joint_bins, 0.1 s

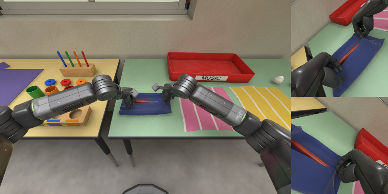R joints 64 33 -61 101 36 -79 57, 568 -107 25, 1 8 -100, 100 4 1, 0, tips 14 45 121, 21 54 124, 4 56 124, -12 53 122, -27 55 110. L joints 77 38 -76 107 52 -68 55, 520 73 37, -8 -12 -99, -95 30 4, 15, tips 15 -32 125, 21 -61 126, 4 -62 125, -12 -63 122, -28 -64 109. Torso joints 206. Base. Head 0 40. Camera 142 0 512, 68 0 -74, 0 -100 0

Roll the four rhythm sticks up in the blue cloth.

128 128 128 128 128 128 128 0 128 128 128 128 128 128 128 128 128 128 128 128 128 128 128 129 129 129 129 128 127 129 55 128 128 128 128 128 128 128 128 128 128 128 128 128 128 128 128 128 128 128 128 128
